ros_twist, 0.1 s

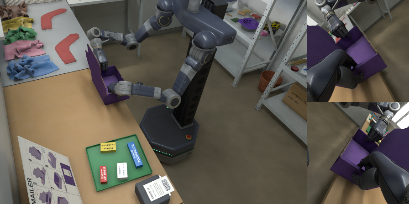R 515 -147 57, 2 14 -99, 0 99 14, 0, tips 20 39 123, 20 57 125, 6 48 64, -10 43 56, -22 42 51. L 517 89 50, 1 -14 -99, 0 99 -14, 0, tips 18 -36 123, 17 -54 122, 7 -46 61, -10 -43 56, -22 -42 51. Base. Camera 883 1059 1087, -38 -59 -72, -89 45 10

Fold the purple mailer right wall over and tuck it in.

right_twist: {linear: {x: 0.000, y: 0.000, z: 0.000}, angular: {x: 0.00, y: 0.00, z: 0.00}}
right_gripper: {position: 0.000}
right_thumb: {thumb_x: -0.001, thumb_y: 0.001, thumb_z: 0.011}
right_index: {index_x: 0.007, index_y: -0.022, index_z: -0.010}
right_middle: {middle_x: 0.000, middle_y: 0.000, middle_z: 0.000}
right_ring: {ring_x: 0.000, ring_y: 0.000, ring_z: 0.000}
right_little: {little_x: 0.000, little_y: 0.000, little_z: 0.000}
left_twist: {linear: {x: 0.000, y: 0.000, z: 0.000}, angular: {x: 0.00, y: 0.00, z: 0.00}}
left_gripper: {position: 0.000}
left_thumb: {thumb_x: 0.000, thumb_y: 0.000, thumb_z: 0.000}
left_index: {index_x: 0.000, index_y: 0.000, index_z: 0.000}
left_middle: {middle_x: 0.000, middle_y: 0.000, middle_z: 0.000}
left_ring: {ring_x: 0.000, ring_y: 0.000, ring_z: 0.000}
left_little: {little_x: 0.000, little_y: 0.000, little_z: 0.000}
cmd_vel: {linear: {x: 0.000, y: 0.000}, angular: {z: 0.00}}
